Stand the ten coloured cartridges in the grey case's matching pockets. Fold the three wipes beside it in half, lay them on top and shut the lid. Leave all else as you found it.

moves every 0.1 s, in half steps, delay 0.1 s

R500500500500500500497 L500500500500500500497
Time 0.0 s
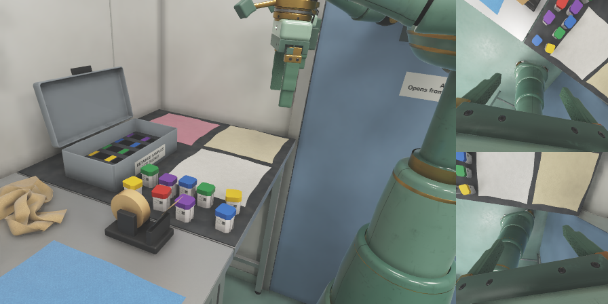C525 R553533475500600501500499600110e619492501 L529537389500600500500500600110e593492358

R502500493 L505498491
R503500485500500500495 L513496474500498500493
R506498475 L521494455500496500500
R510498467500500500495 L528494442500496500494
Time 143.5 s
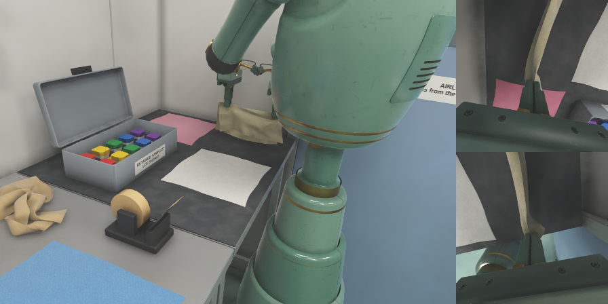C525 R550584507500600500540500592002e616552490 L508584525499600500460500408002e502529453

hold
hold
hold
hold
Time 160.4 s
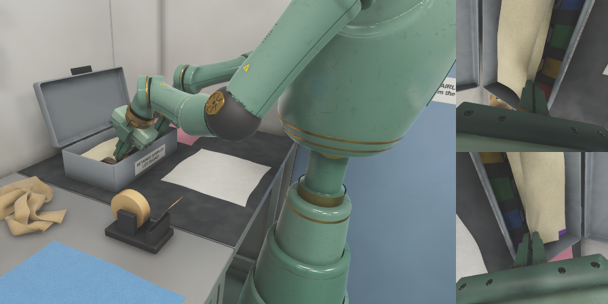C525 R454596477454587518419450532014e539534506 L437597435454587518580550468005e508540370

hold
R503500500
hold
hold
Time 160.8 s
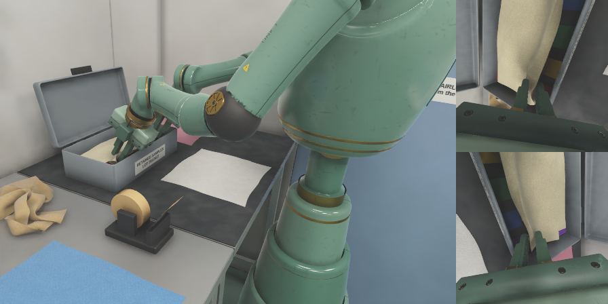C525 R454596477454587518419450532014e539534506 L437597435454587518580550468014e508540370

hold
R502492499 L504492499
R506486498 L508484497
R509480495 L509478495
R510476497 L510476497
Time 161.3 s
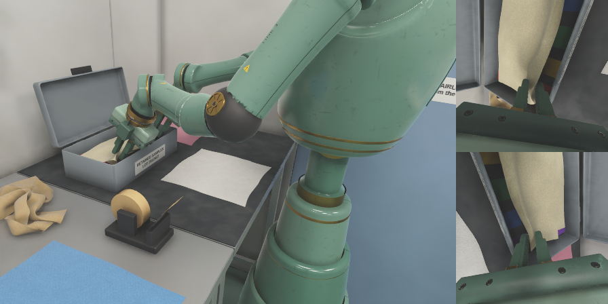C525 R454595477454587518419450532014e539534506 L437596435453587518580550468014e508540369

R510472497 L510472497
R512470496 L511470494
R512470493 L511470494
R511470494 L512470496
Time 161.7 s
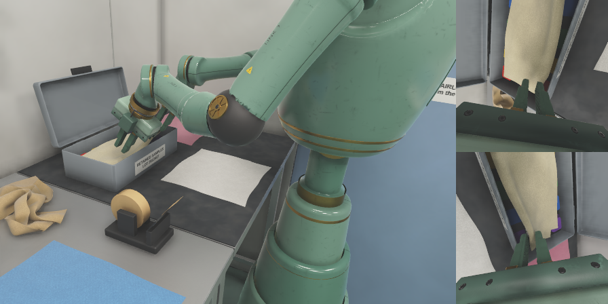C525 R457589476454587518419450532014e541535508 L440590434453587518580550468014e509540367

R510472497 L512472496
R510476497 L510476497
R508482497e499498506 L506482498
R506488498 L504486499
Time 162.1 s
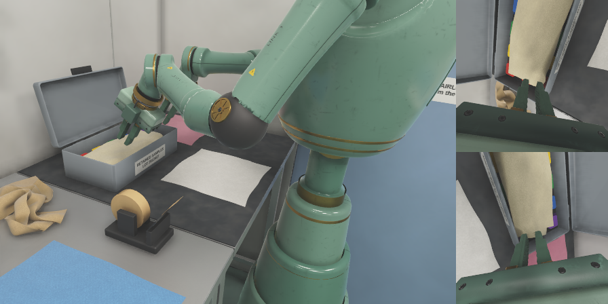C525 R459583475454587518419450532014e542535509 L442584433453587518580550468014e510540365

R502494499
L502498499
R500498500
hold
